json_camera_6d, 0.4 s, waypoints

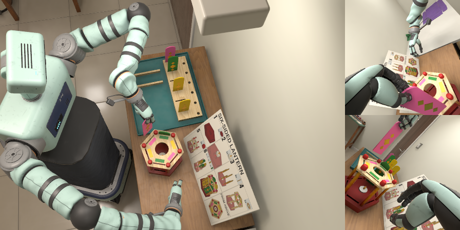R 11 297 1221, 3 7 100, 29 -95 6, 25, tips 13 21 104, 18 58 105, 3 59 105. L -100 18 1181, 3 41 91, -76 -58 28, 0, tips 13 -33 104, 20 -45 106, 6 -46 105. Base. Camera 1439, 2 -39 -92
{"right": {"position": [0.011, 0.297, 1.221], "rotation": [-0.956, -0.288, 0.054, 0.291, -0.955, 0.062], "gripper": 0.025, "thumb": [0.013, 0.021, 0.104], "index": [0.018, 0.058, 0.105], "middle": [0.003, 0.059, 0.105]}, "left": {"position": [-0.100, 0.018, 1.181], "rotation": [-0.647, 0.703, -0.296, -0.762, -0.583, 0.282], "gripper": 0.000, "thumb": [0.013, -0.033, 0.104], "index": [0.020, -0.045, 0.106], "middle": [0.006, -0.046, 0.105]}, "base": [0.000, 0.000, 0.000]}

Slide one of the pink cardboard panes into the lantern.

{"right": {"position": [0.011, 0.296, 1.221], "rotation": [-0.956, -0.287, 0.053, 0.290, -0.955, 0.062], "gripper": 0.025, "thumb": [0.013, 0.021, 0.104], "index": [0.018, 0.058, 0.105], "middle": [0.004, 0.059, 0.105]}, "left": {"position": [-0.097, 0.037, 1.185], "rotation": [-0.641, 0.705, -0.305, -0.767, -0.575, 0.285], "gripper": 0.000, "thumb": [0.013, -0.040, 0.102], "index": [0.019, -0.042, 0.104], "middle": [0.005, -0.043, 0.104]}, "base": [0.000, 0.000, 0.000]}
